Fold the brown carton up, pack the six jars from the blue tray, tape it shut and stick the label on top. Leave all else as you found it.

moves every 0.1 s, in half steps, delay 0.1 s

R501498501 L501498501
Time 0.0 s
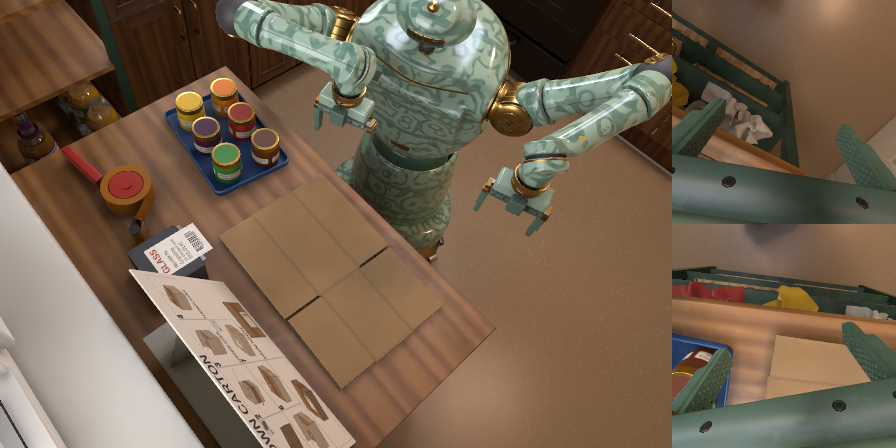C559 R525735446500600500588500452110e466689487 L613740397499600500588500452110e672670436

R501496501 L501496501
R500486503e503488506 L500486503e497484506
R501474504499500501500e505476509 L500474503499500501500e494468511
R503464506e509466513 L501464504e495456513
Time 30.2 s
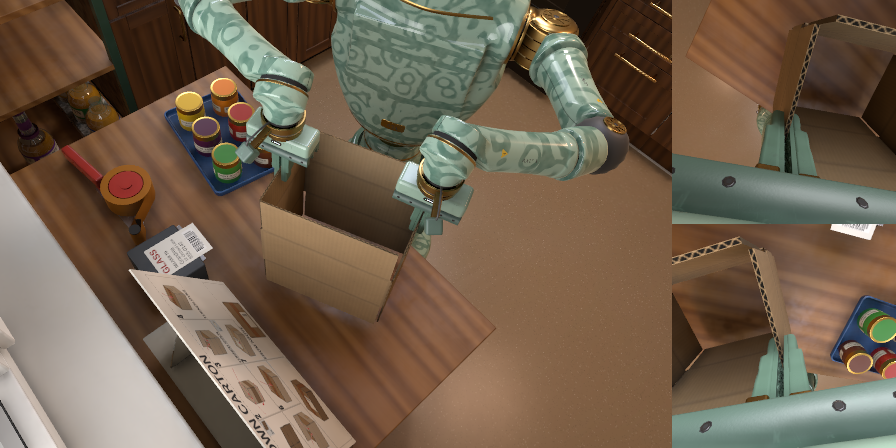C559 R495697390501600499409501541003e455647451 L552696364500600500409500542003e620659385

hold
hold
R500502503500500500500 L500502503500500500500
R500520508 L503522506
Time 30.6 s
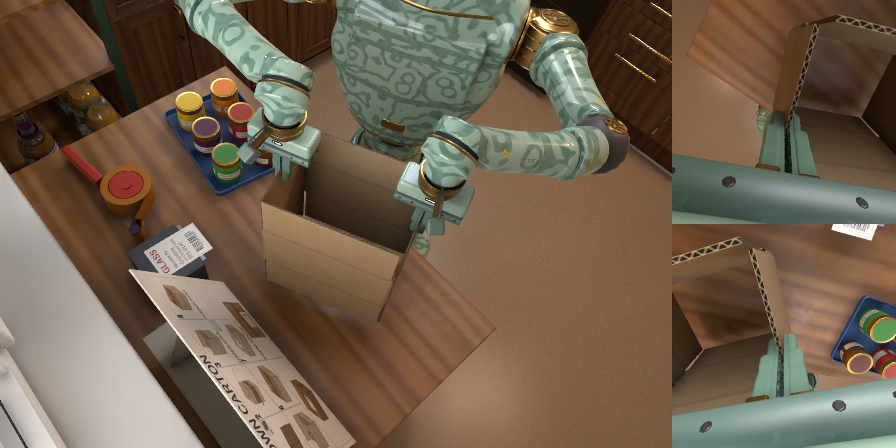C559 R495697390501600499409501541003e454647451 L552696364500600500409500542003e620660385

R500538511501500501500 L503540509499498499500
R498530510 L501532507
hold
R496510504
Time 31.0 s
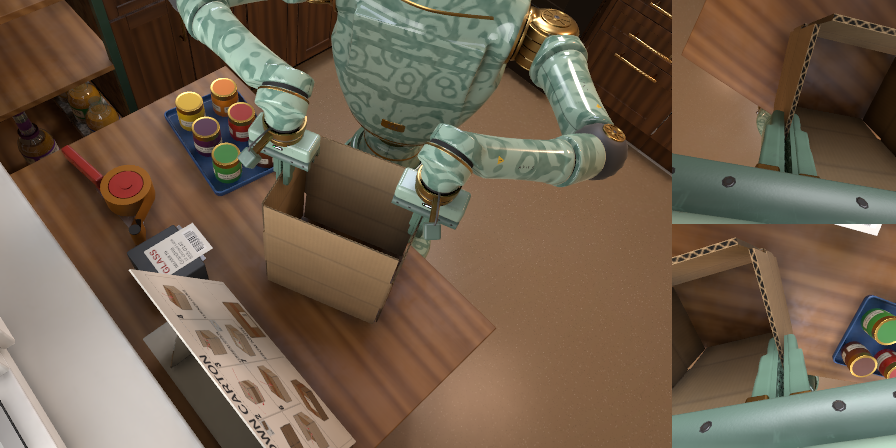C559 R496701391501600499409502541003e453650451 L553702365500600500409500542003e621663384

hold
R496510501503500503537 L497502500500500500537
R500508500 L493502501
R506506497 L489502502
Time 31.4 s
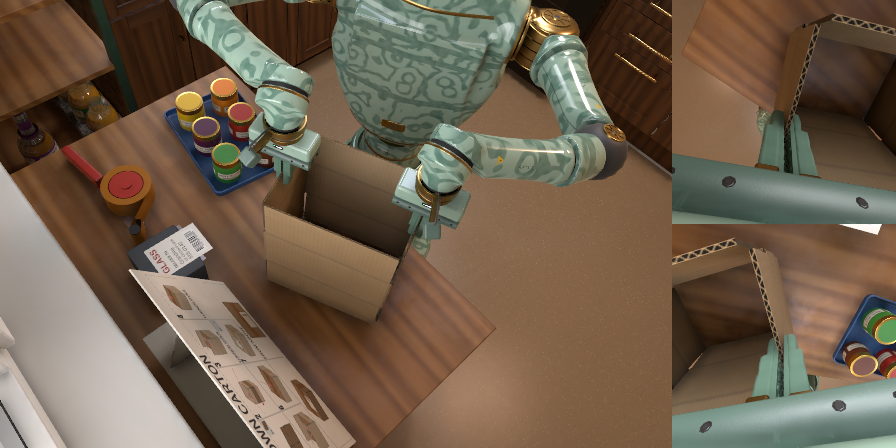C559 R495702391501600500409501541020e453650451 L553702365500600500409500542032e621663384

R510494496 L490500507
R516492496499500499500 L488500508500498503500
R527494491493500487500 L474498513507498513500
R540498481487500474500 L458496520513500526500
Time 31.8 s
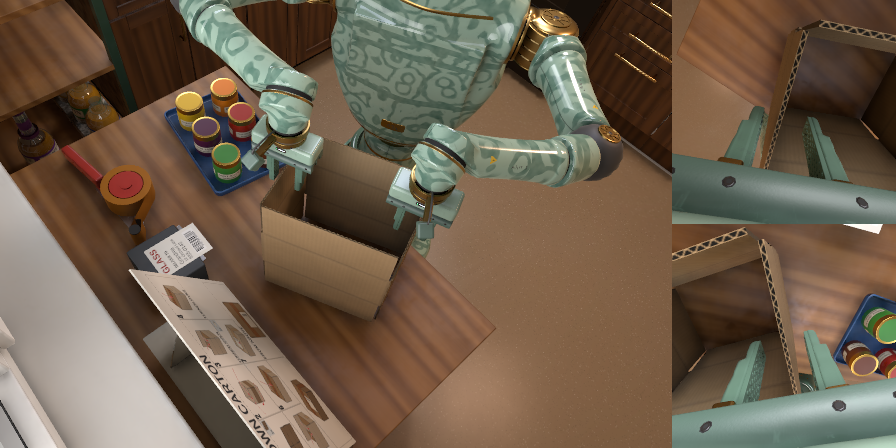C559 R498701390502600499409502541040e454651450 L550703367498600500409498541040e619664384

R546504479481500460500 L454502521519500540500
R547514480479500451500 L455512523522500550500
R544526483478500450500 L458524520522500550500
R537538484480500456500 L464536517520500544500
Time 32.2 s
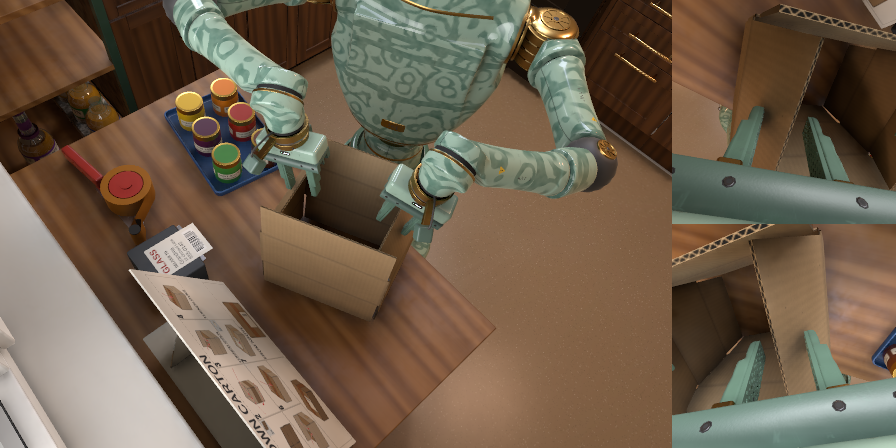C559 R507703386530594486414533539040e448663453 L540704371470594514414466539040e624677384

R527550491487500471500 L473548512512500527500
R519558494e496542501 L483558508
R507564499e499530501 L493564504
R499566499 L500566500
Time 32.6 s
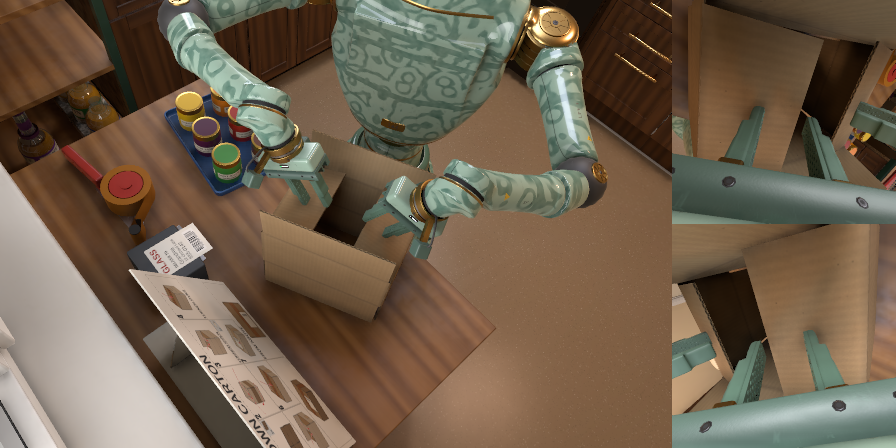C559 R512710384545587479421550536039e445672455 L536712373455587520421450536039e625689386

R494544500 L503542497
R500512503 L500512503
R504480502 L497480506
R504456499 L497456503
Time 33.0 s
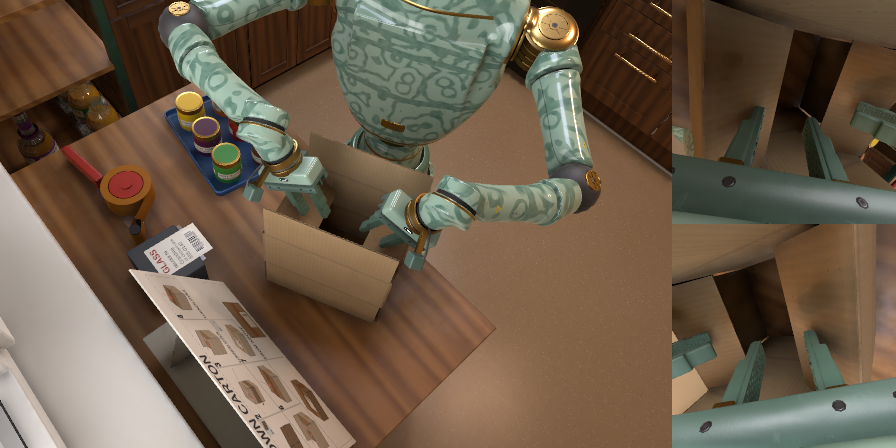C559 R511717384545587479421550536039e445674455 L536719373455587521421450536039e626692386

R494442500 L506442497500500500500
R486438505500500503540 L517438495
R483432508507500516540 L536426488499496493500
R489430502513500529540 L550418483503488486500
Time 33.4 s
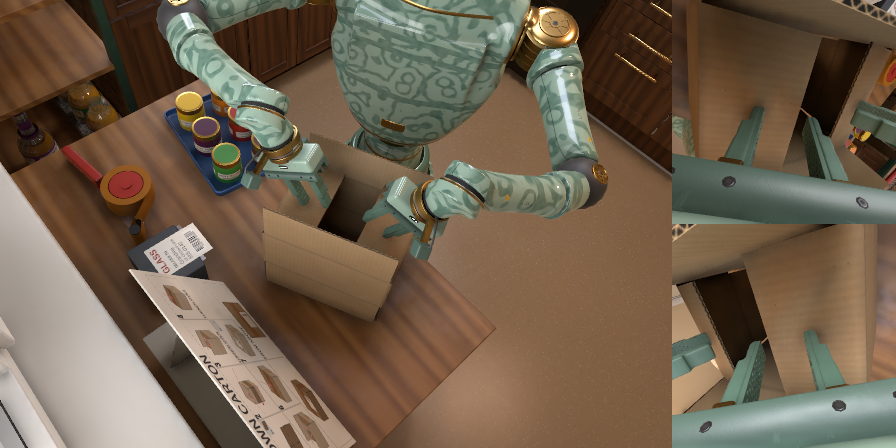C559 R510705385544587479420549536057e446666455 L538706372455587521421451535040e627682384

R519456482519500540537 L559442483524468494500
R551488463521500546500e612424417 L560474485545446504500
R568504453523500547500 L560496485558434512500
R564502454520500544500 L557500490562434513510
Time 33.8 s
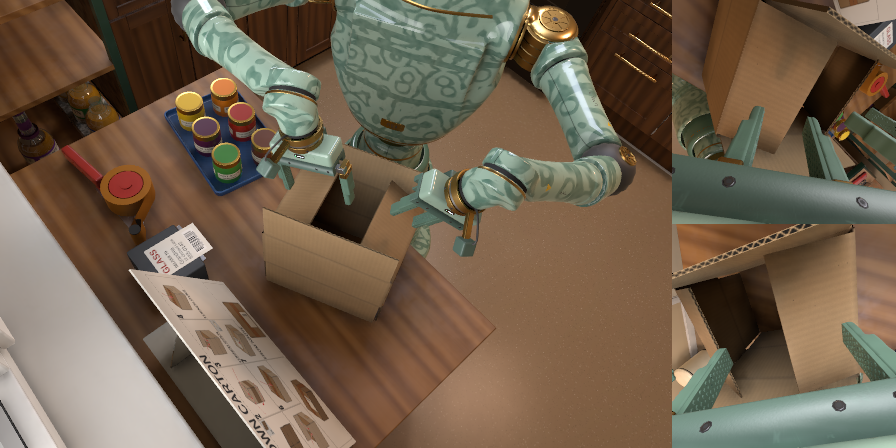C559 R515698380517598493411519541110e467651440 L550696368450583526414448500040e640678386

R539500474512500530500 L548504510566446515500
R514500492 L539504524570458522500
R500500500 L531508539576470528500
L527510546577480532500
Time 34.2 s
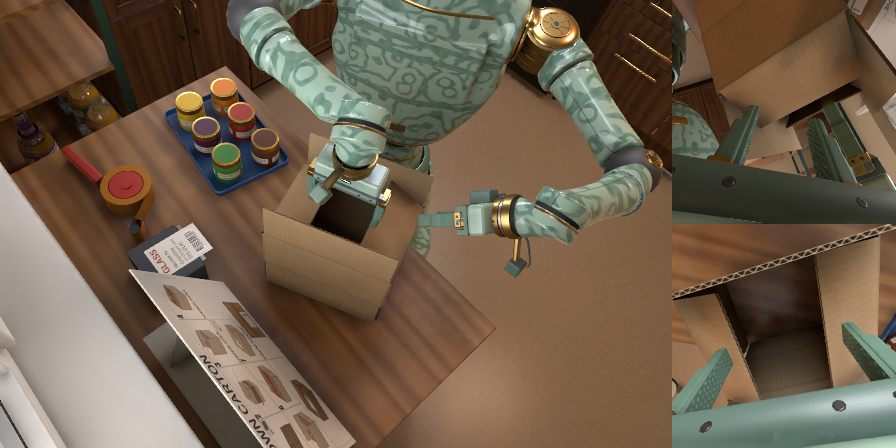C559 R522699375500600500409500541110e480648434 L559697370428558538432453444050e656687393

L523510547574484532500e539592551
L520508544567486530500e516626561
L518510546564486530500e499644578
L523512547570486533500e490650600
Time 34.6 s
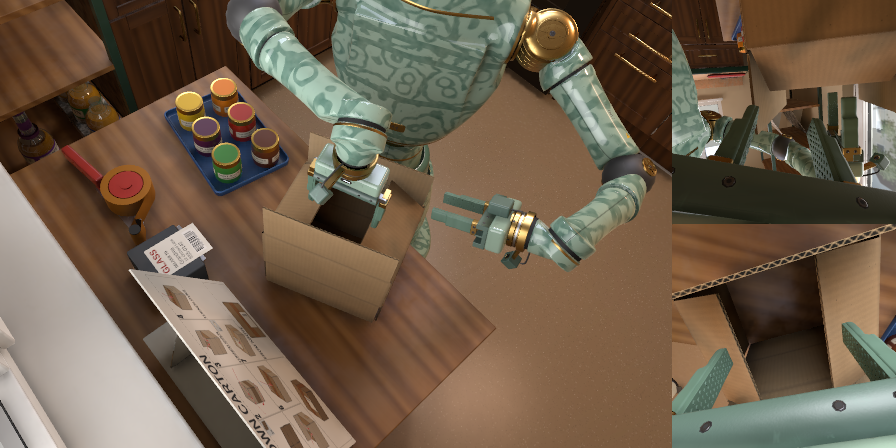C559 R522699375500600500409500541110e480648434 L564699380414517548450476417050e661710406

L523512539564486530500e485626601
L515506522536492518500e488570563
hold
hold
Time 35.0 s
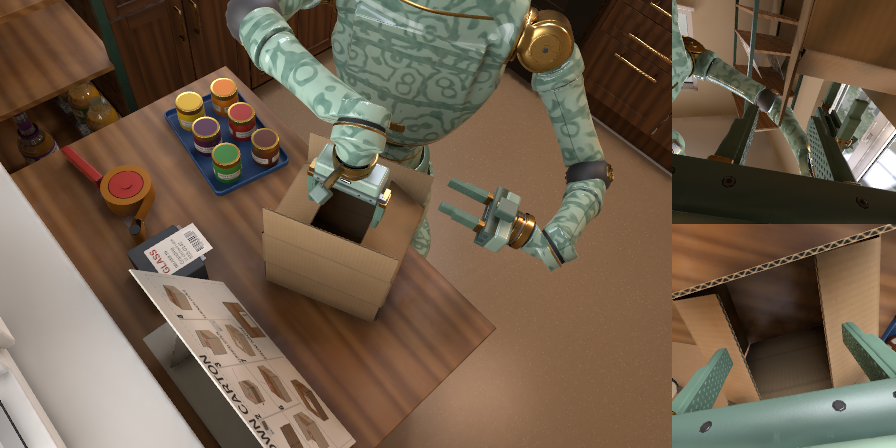C559 R522699375500600500409500541110e480648434 L568701386410487541459500409050e660726420

hold
hold
L500500503500500500500
L500502503
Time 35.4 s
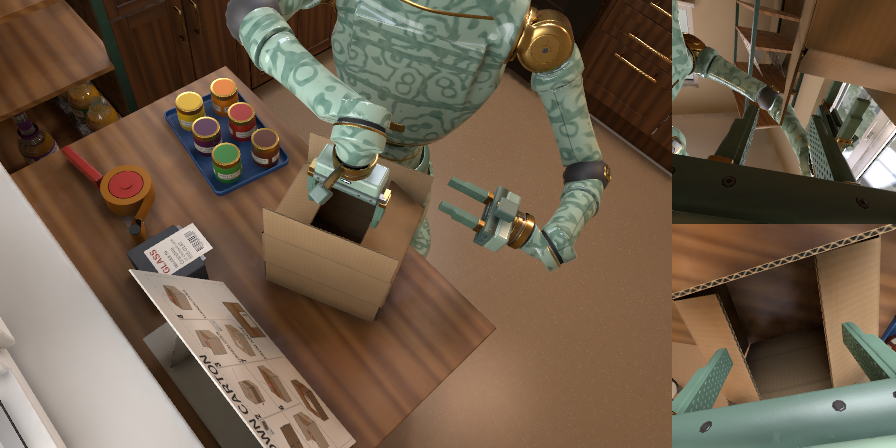C559 R522699375500600500409500541110e480648434 L568701386410486541459500409050e660726420

L500502503
L500500503
hold
hold
R493526496500496500500 L483498505500498500500e483516505
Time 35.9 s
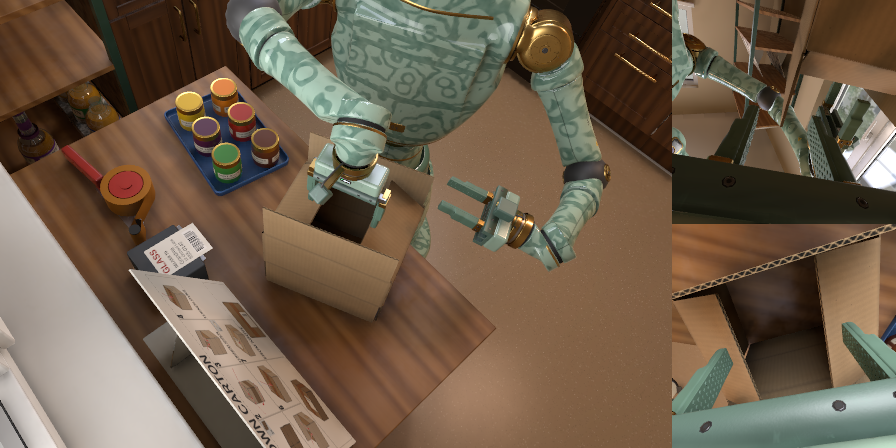C559 R522699375500600500409500541110e480648434 L568701387410486541459500409050e660727420

R488554493500494500500 L466496510500494500500e467528509
R489568494 L451494515e463528504
R496564498 L446492521
R499560501 L444490525
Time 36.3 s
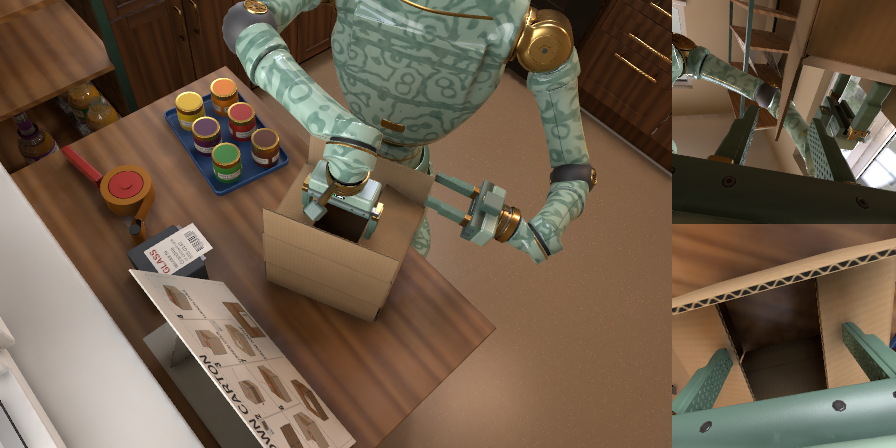C559 R521711374500600500408500539109e478656432 L558700390409486539461500408050e652732421

R499554501 L445490524500500500460
R499534501 L466494516500500500460
R500514503 L489498505500500500460
hold
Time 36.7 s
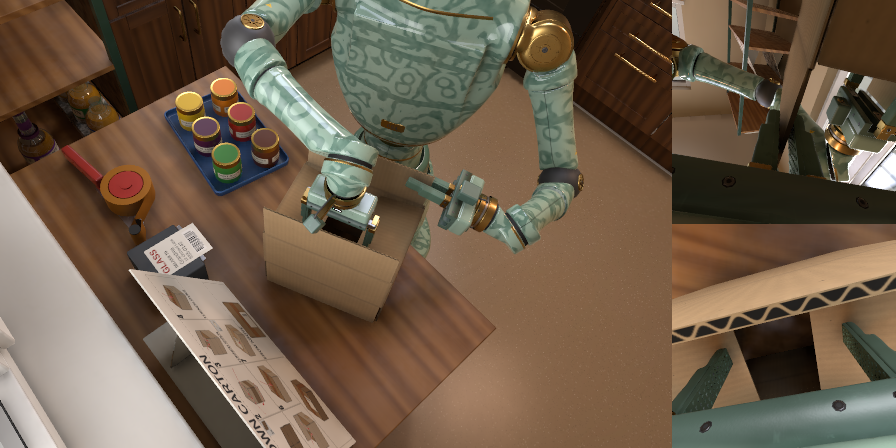C559 R520718373500600500408500539110e477660432 L551699393409486539461500408008e648733420

hold
L500498500500500500500
L499500499504500499500
L492500486526500489500
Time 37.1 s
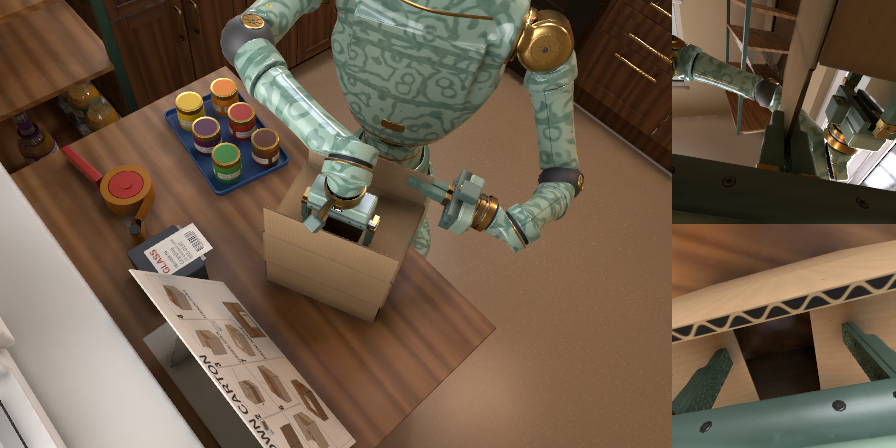C559 R521718374500600500408500539110e477660432 L551699393409486538462501408003e648733420

L487504471552502479500
L484508466565502472500
L484514466567500472500
R500502500500498500500 L485520467567500472500
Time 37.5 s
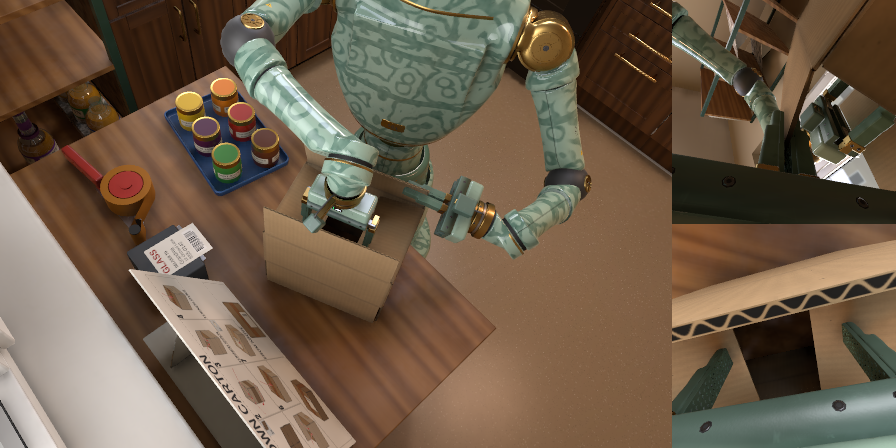C559 R520718374500600500408500539110e477660432 L548701386406487533465544417003e650729415

L487524468567500472500
L489526474563500474500
R499492501500500500460 L491526478557502476500e499490490
R489448502500500500460 L495516489536502486500e494500497
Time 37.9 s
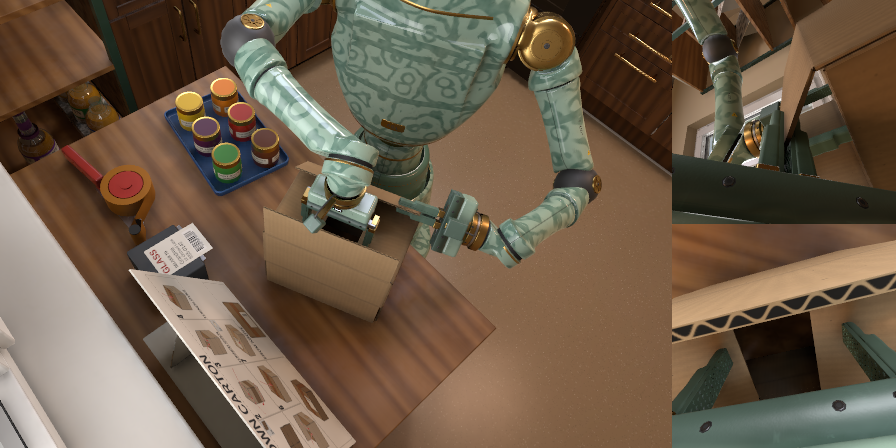C559 R520718374500600500408500539110e477660432 L546705381404491528476578442003e652725412

R474402502500500500460 Le497502500
R465386492491500503489
R461396476481500506500
R451422453466500516500e487462521
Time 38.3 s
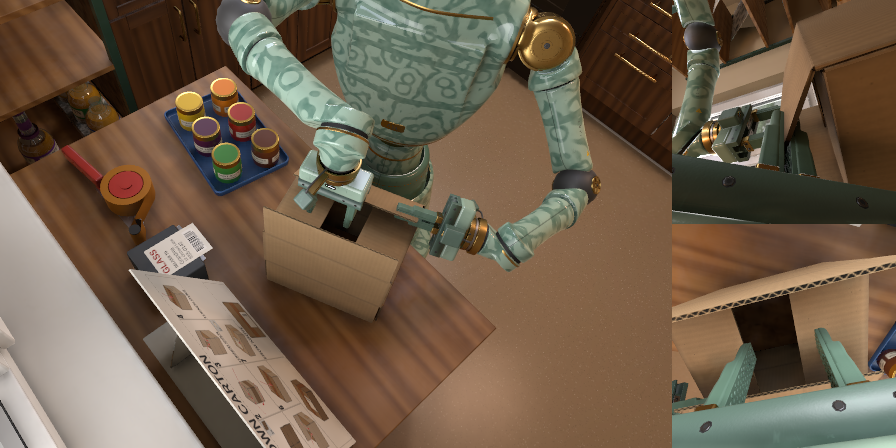C559 R514697371498600493408501539060e475649435 L545707380404493528479584450003e651725412

R444446432451500524500e480480519
R444472420451500521500e481502509
R451498425460498516500
R472540458477498511500
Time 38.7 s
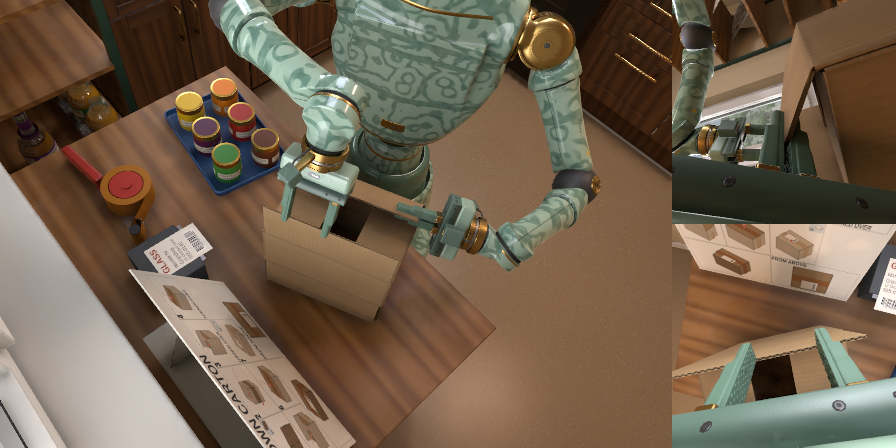C559 R503690356485592463408500539060e472648437 L545707380404493528479584450003e651725412

R496566498
R515550533496500501500
R524520555 L500502500504500499500
R526514563 L499508499517500492500
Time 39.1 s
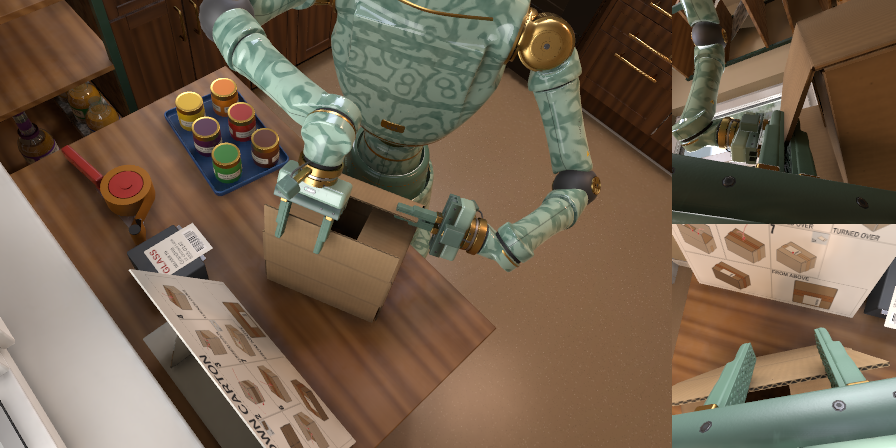C559 R504699361483589458408500539060e467652439 L545707380404493528479585451003e651725412

R526524560 L496516493533498485500
R525538553 L496520487542498483500
R521550546 L496520487540498484500e503492497
R519558537 L498512489526496489500e500500503
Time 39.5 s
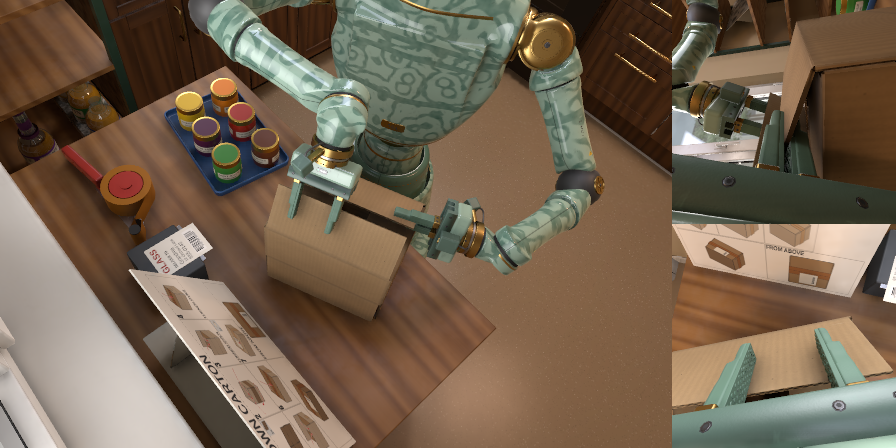C559 R509706371482589457408501539060e463651442 L545711379404496529488596474003e652723410

R513556529
R507540516
hold
hold
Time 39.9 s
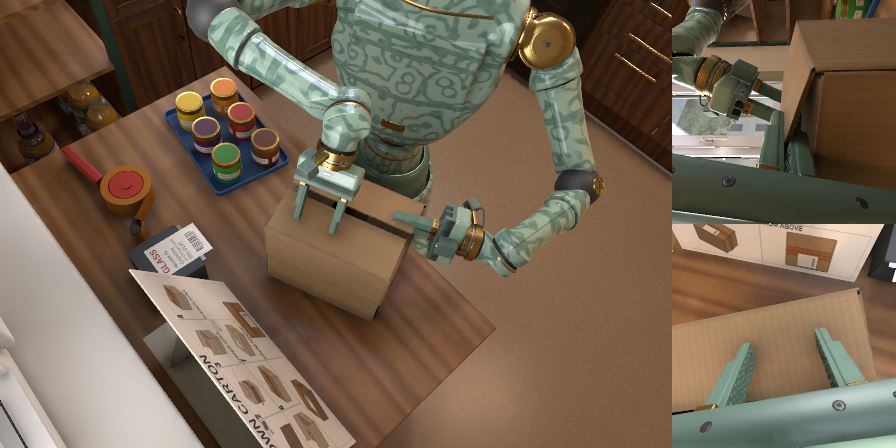C559 R510713375483589458408501539060e462654441 L545712378404497528490597477003e651723411

hold
R493468487 L500490500487494507527
R484432474 L503482503473494512500
R467416471 L504486507467496512500
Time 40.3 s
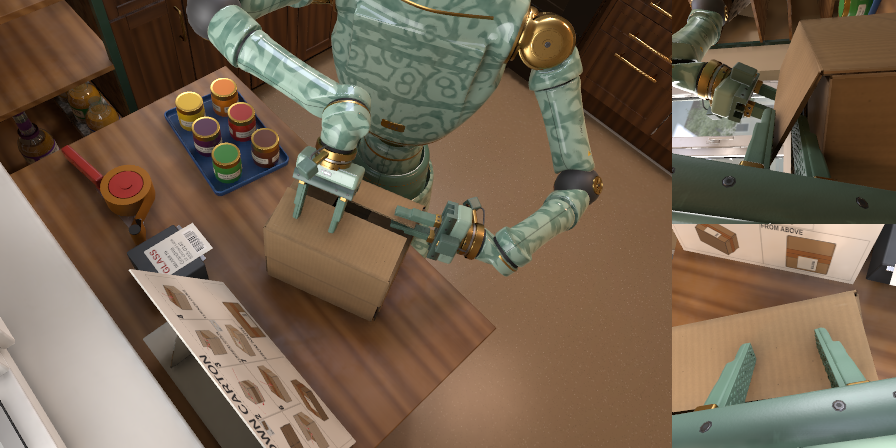C559 R509708373483589458408500539060e462653442 L545709378404495527487595471028e651724411

R447422479 L504486507464498514500
R415430495e463476540 L507476513453498520500
R389440511500504500500e450480552 L514472517445500524500
R380468533500524500500 L548482502461500517500
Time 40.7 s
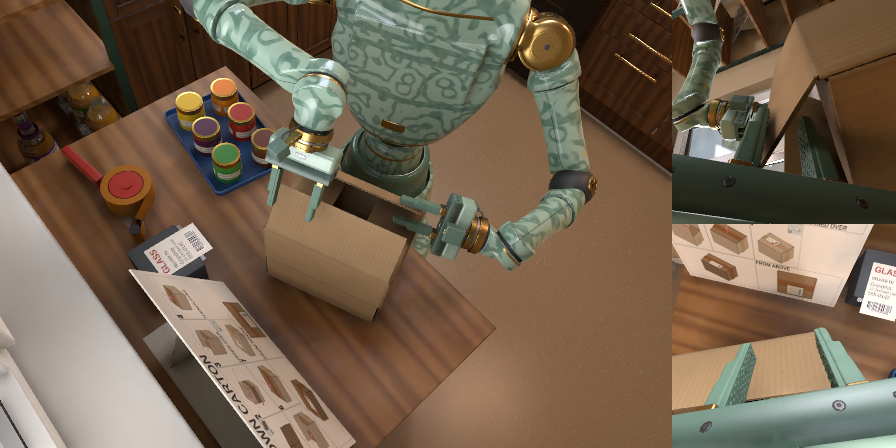C559 R492691371482589459408500539060e456646450 L547705381405491529475576440030e650728414

R382496547500548500500 L584490479e536494518
R388510556500558500500 L587472467e535484505
R389510557500560500500 L566440468e516478488
R386514560501562499500 L542410469e502470470
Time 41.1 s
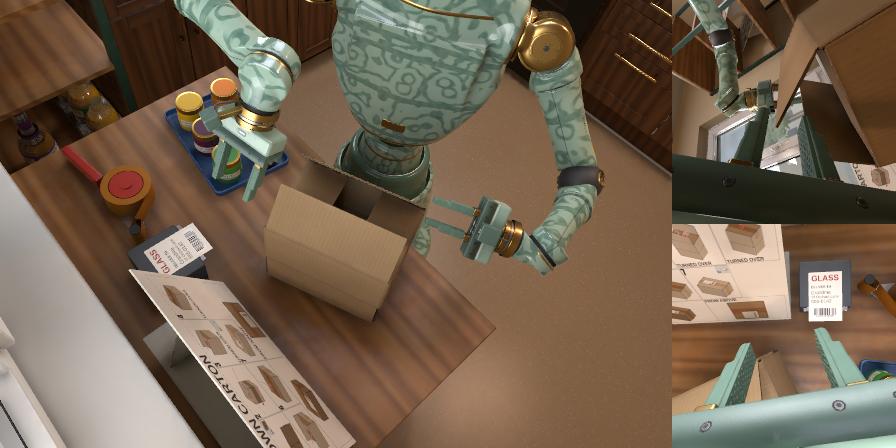C559 R471691380471589466425501566060e449645459 L561700376405490529473571435030e655726416

R388518559501562499500 L531392468e489466459
R392524557501562501500 L528386468e485460451
R398532558501560501500 L525394471e484458454
R402540556501556501500 L516432482e488472470
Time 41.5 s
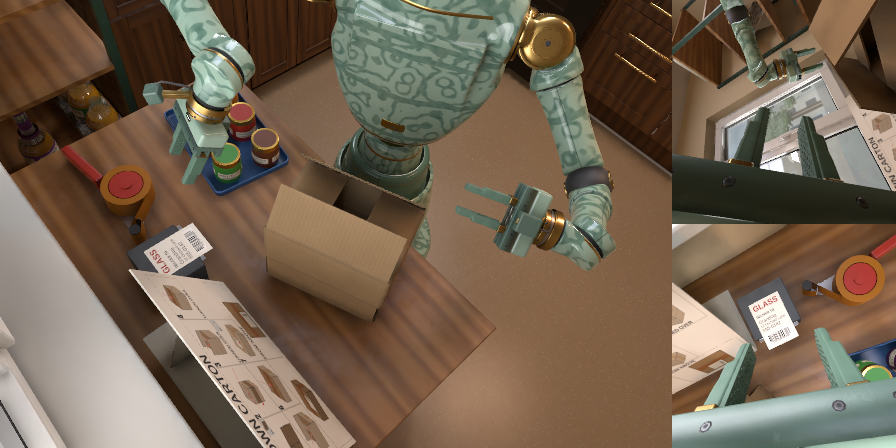C559 R445697393459590484466501594060e442645470 L569676368405490529473571435030e653717406

R405546554500552500500 L506474495e493492490
R408556551500550500500
R412562550501546499500
R416570548501544501500
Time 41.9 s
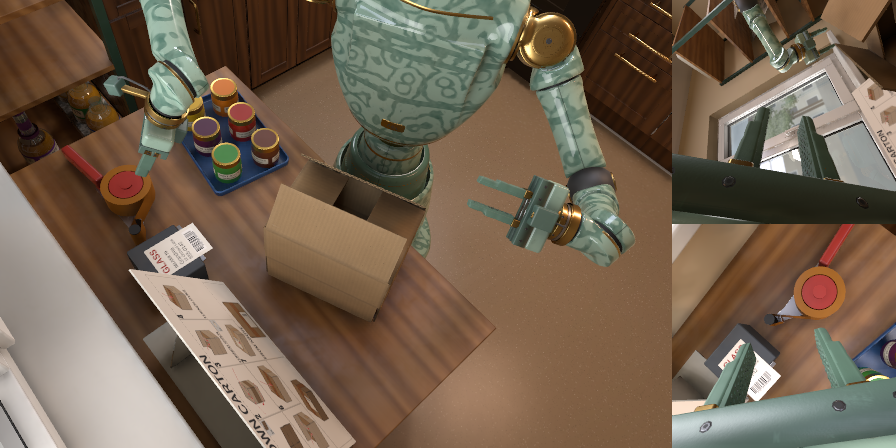C559 R425708404457591500502501600060e437651475 L569672367405490529473571435030e653716405

R418576547501544501500
R421578547500544500500
R422578546500544500500
R422578546500544500500
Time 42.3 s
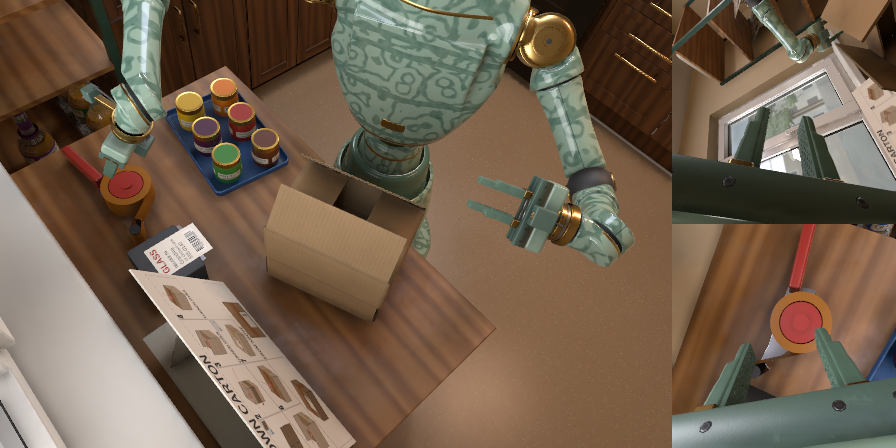C559 R410723412460591513530500595060e435657476 L569672367405490529473571435030e652716405

R422580546500544500500
R424578544499544501500
R428572540500540503500
R455544525499526501500
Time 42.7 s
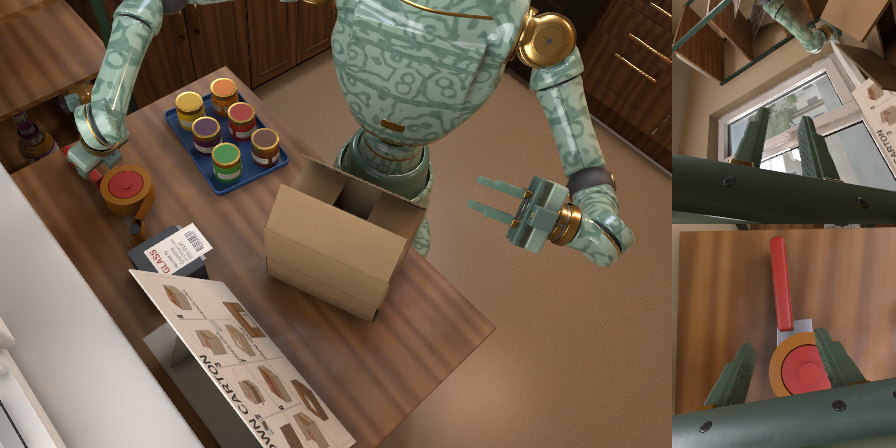C559 R391742422467591527563499578060e435670472 L569672367405490529473571435030e653716405

R486516508
R500498500499500501500
R501498499
hold
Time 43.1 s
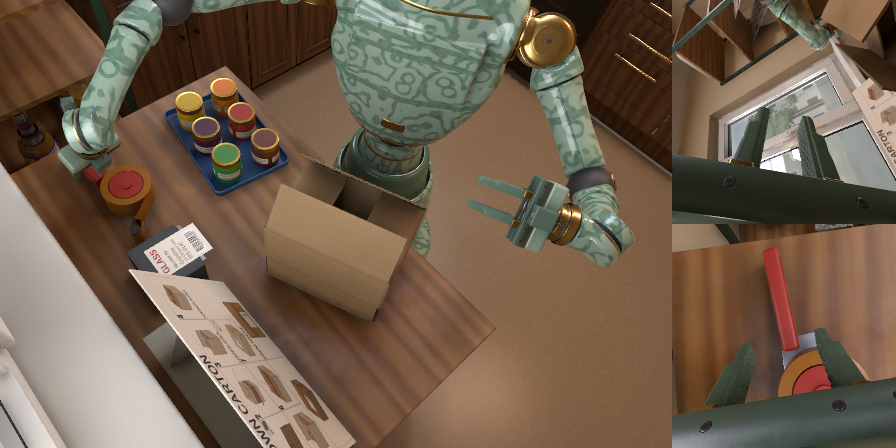C559 R389744423468591528566500575060e436671471 L569672368405490529473571435030e652716405

L497500500499500499500
L494500497496498498500
R501498501 L489502491494494497500
L482506484493490496500
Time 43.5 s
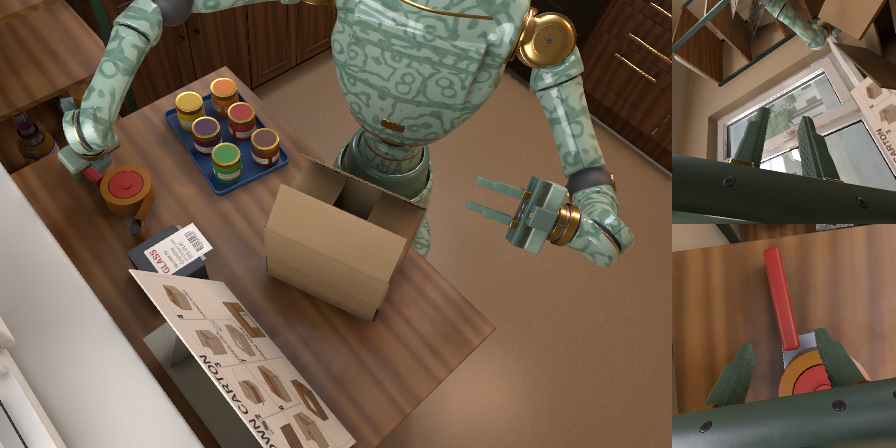C559 R390744423468591528566500575060e436671471 L568673366404492528475570433030e652716404

L474508478490486493500e499490493
L468510472488482490500e499486490
L467512465483478491500e496486490
L463512458479476489500e493486487
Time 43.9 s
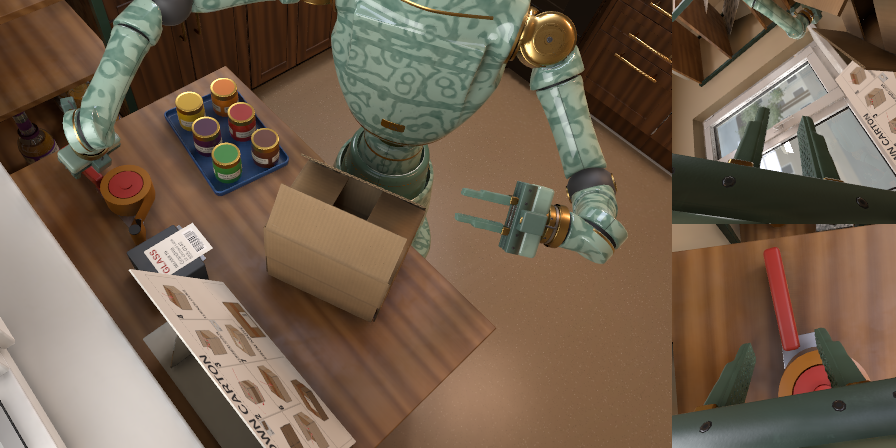C559 R390744423468591528566500575060e436671471 L561675360401500517487564425030e651713402

L460510452475474488500e492484486
L461506446469470488500e492482483
L462502442461468487500e492480483
L465496439455466487500e492476483
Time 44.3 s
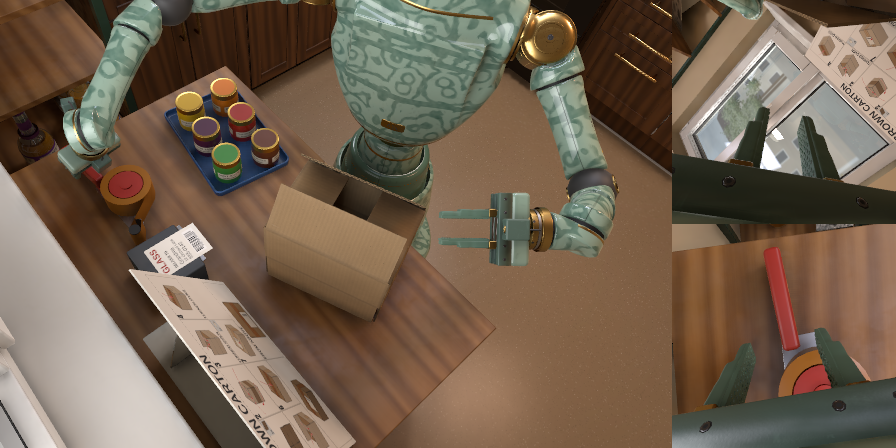C559 R390744423468591528566500575060e436671471 L553677349401510496509546412030e648709398

L467486438451466489500e491474484
L471476440442466488500e489472483
L474464443435466489500e491470481
L475450450428468491500e491468481
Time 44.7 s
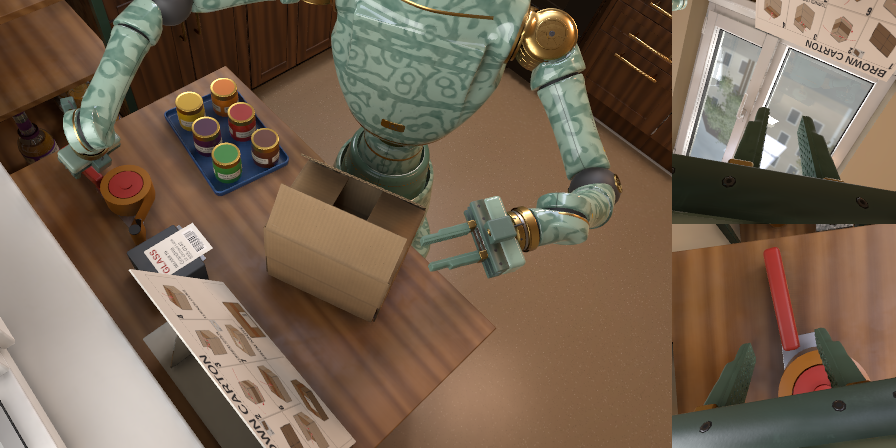C559 R390744423468591528566500575060e436671471 L546673336406511468533506406030e646703394

L474436461422472490500e489466483
L472424476415476492500e489464483
L472416493410480492500e489462483
L470412515406484490500e489464486
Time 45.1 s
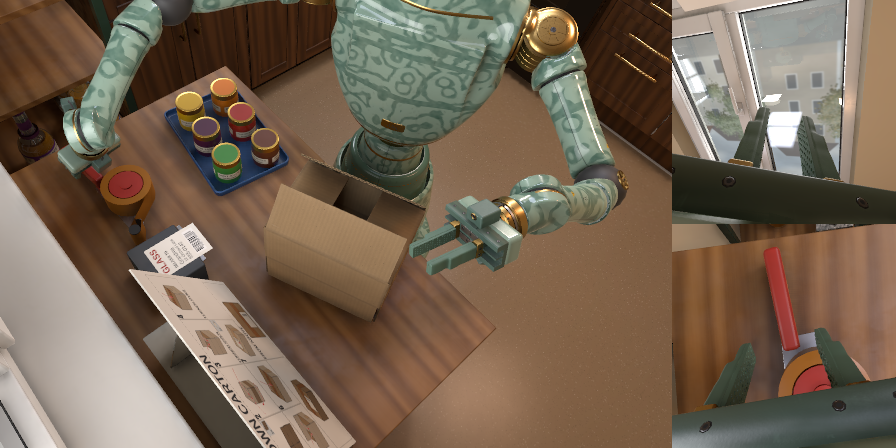C559 R390744423468591528566500575060e436671471 L540658331413492451546450426030e643696390

L465412536404490488500e489462486
L459418558401496488500e489462488
L455432575400500487500e490462490
L453448591401504486500
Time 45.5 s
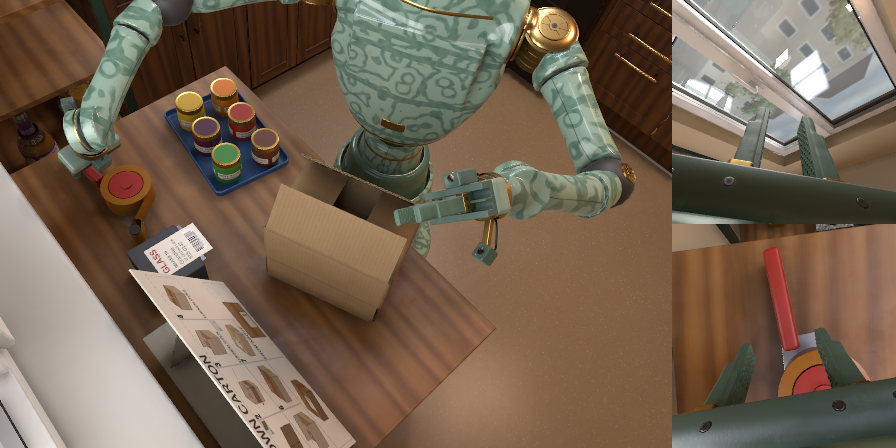C559 R389744423468591528566500575060e436671471 L531641341413467464542411481030e641687388

L453472602403510481500
L453494607404514480500e496458493
L458516608407516477500e495462494
L463538604412518473500e496462496
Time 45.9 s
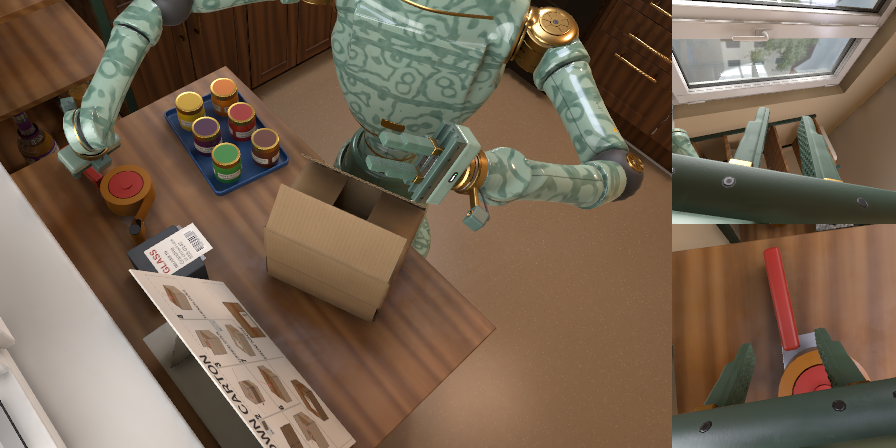C559 R390744423468591528566500575060e436671471 L521639363406466496529414541030e639679386

L470556594415520470500e497460497
L479570580419522469500e496462498
L487580565426522468500e493462498
L496586551432520468500e497464500
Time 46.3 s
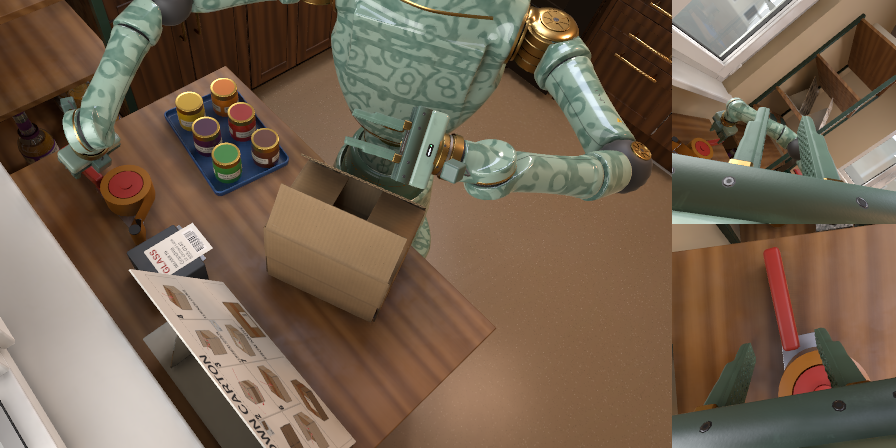C559 R389744423468591528566500575060e436671471 L516653380403494524523446581030e639672386

L503588535437518468500e499466501
L511584523444516467500e499470501
L515578513451514469500
L518572505457514472500
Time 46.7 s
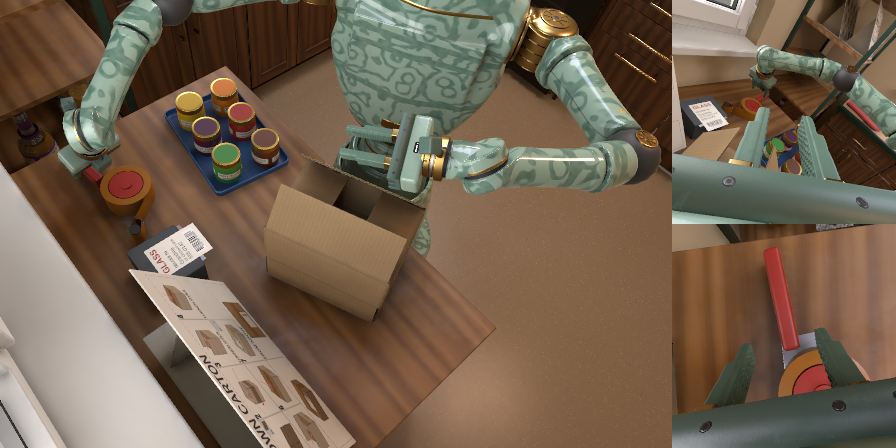C559 R390744423468591528566500575060e436671471 L518671386409527531525477594030e639666386

L520560498463512475500e500478503
L521550494468510478500e500480503
L519542494474506481500e496484501
L514530492481504485500e499488501
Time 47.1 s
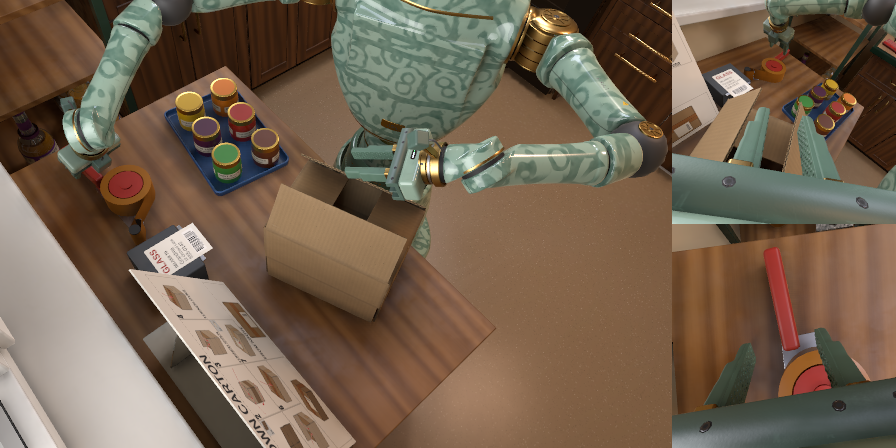C559 R390744423468591528566500575060e436671471 L523683384417548528530496595030e639662387

L511520495488504490500e501492501
L506510497493502493500e497496500
L503502500e497498500
Le500500500
